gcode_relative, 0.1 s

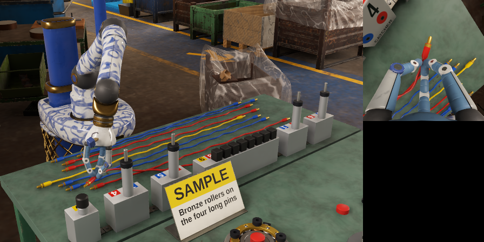R 591 -232 88, 8 -27 -96, -97 -23 -2, 0, tips 0 -12 147, 7 4 148, -2 4 144. Base. Camera 1664 -715 764, -73 55 -40, 60 80 -1

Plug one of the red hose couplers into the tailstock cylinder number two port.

G91 G1 X-5.8 Y13.7 Z5.5 A-0.2 B-0.3 C4.1 S25.5
